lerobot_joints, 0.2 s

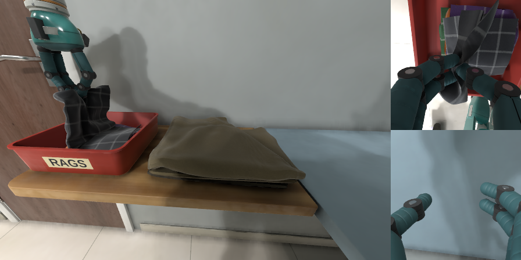R joints 115 82 -87 96 105 -88 -2, 515 -325 159, 0 -1 -100, 77 64 -1, 59, tips 0 -39 146, 12 38 147, -12 38 147. L joints 113 124 -96 126 -79 81 -39, 322 462 119, 0 2 -100, 46 -89 -2, 0, tips 0 9 145, 12 -4 146, -12 -4 146. Torso joints 423. Base. Head 30 25. Camera 181 46 169, 78 45 -42, 50 -87 0
{"right_j1.pos": 115.0, "right_j2.pos": 82.3, "right_j3.pos": -87.2, "right_j4.pos": 95.9, "right_j5.pos": 105.2, "right_j6.pos": -87.7, "right_j7.pos": -2.2, "right_grip.pos": 47, "right_thumb_x.pos": 0.0, "right_thumb_y.pos": -38.9, "right_thumb_z.pos": 145.6, "right_index_x.pos": 11.5, "right_index_y.pos": 37.7, "right_index_z.pos": 146.7, "right_middle_x.pos": -11.5, "right_middle_y.pos": 37.6, "right_middle_z.pos": 146.9, "left_j1.pos": 112.5, "left_j2.pos": 124.1, "left_j3.pos": -96.1, "left_j4.pos": 125.6, "left_j5.pos": -79.3, "left_j6.pos": 81.3, "left_j7.pos": -38.9, "left_grip.pos": 0, "left_thumb_x.pos": 0.0, "left_thumb_y.pos": 8.8, "left_thumb_z.pos": 144.5, "left_index_x.pos": 11.5, "left_index_y.pos": -3.7, "left_index_z.pos": 146.1, "left_middle_x.pos": -11.5, "left_middle_y.pos": -3.6, "left_middle_z.pos": 146.5, "t1.pos": 423.5, "forward.pos": 0.0, "left.pos": 0.0, "turn_left.pos": 0.0, "pan.pos": 30.1, "tilt.pos": 25.0}

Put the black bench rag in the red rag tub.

{"right_j1.pos": 115.0, "right_j2.pos": 82.4, "right_j3.pos": -87.2, "right_j4.pos": 95.9, "right_j5.pos": 105.2, "right_j6.pos": -87.7, "right_j7.pos": -2.2, "right_grip.pos": 48, "right_thumb_x.pos": 0.0, "right_thumb_y.pos": -39.6, "right_thumb_z.pos": 145.5, "right_index_x.pos": 11.5, "right_index_y.pos": 38.0, "right_index_z.pos": 146.7, "right_middle_x.pos": -11.5, "right_middle_y.pos": 38.0, "right_middle_z.pos": 146.9, "left_j1.pos": 111.8, "left_j2.pos": 121.5, "left_j3.pos": -95.7, "left_j4.pos": 126.6, "left_j5.pos": -80.8, "left_j6.pos": 81.8, "left_j7.pos": -35.2, "left_grip.pos": 0, "left_thumb_x.pos": 0.0, "left_thumb_y.pos": -18.1, "left_thumb_z.pos": 127.9, "left_index_x.pos": 11.5, "left_index_y.pos": 18.1, "left_index_z.pos": 133.9, "left_middle_x.pos": -11.5, "left_middle_y.pos": 18.7, "left_middle_z.pos": 134.1, "t1.pos": 423.5, "forward.pos": -0.1, "left.pos": 0.0, "turn_left.pos": 0.0, "pan.pos": 30.1, "tilt.pos": 25.0}
